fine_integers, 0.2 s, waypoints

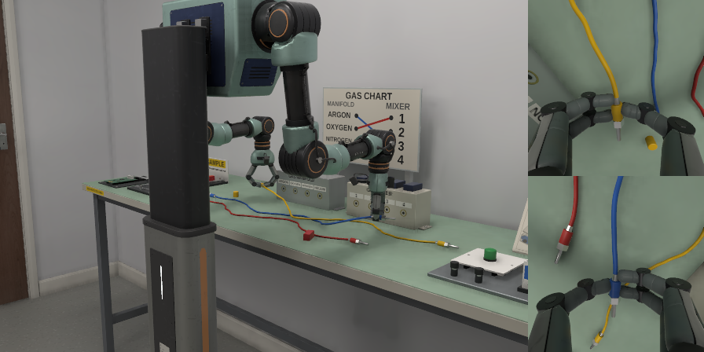R 429 -229 52, 3 3 -100, 84 54 4, 7, tips 0 -14 128, 12 10 129, -12 10 130. L 493 337 60, 1 0 -100, -83 56 -1, 7, tips 0 14 128, 12 -10 130, -12 -10 130. Base. Camera -886 -1174 478, 66 73 -18, 74 -68 -1
42942,-22875,5229,14992,27516,642,673,0,-1379,12804,1151,970,12949,-1152,1038,12983,49258,33709,5989,-14763,27694,-72,679,0,1390,12816,1151,-980,12953,-1152,-1019,12989,0,0,0

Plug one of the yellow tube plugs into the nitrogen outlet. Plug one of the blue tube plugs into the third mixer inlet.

43651,-22019,6045,12659,28659,903,0,0,-125,11995,1151,-87,12327,-1151,-130,12330,49193,31326,6377,-12425,28836,-74,0,0,63,11993,1152,86,12324,-1152,210,12315,-10,-5,0
